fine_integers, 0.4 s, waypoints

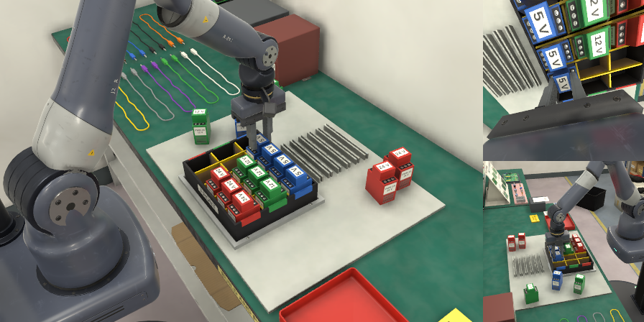R 498 107 91, -1 -1 -100, -100 -2 1, 27. Base. Camera 81 -622 756, 34 68 -65, 86 -50 -7
49766,10714,9076,22379,-21839,-92,2740,0,0,0

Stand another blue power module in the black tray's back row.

49777,10715,9158,22364,-21870,-75,4340,-72,22,2
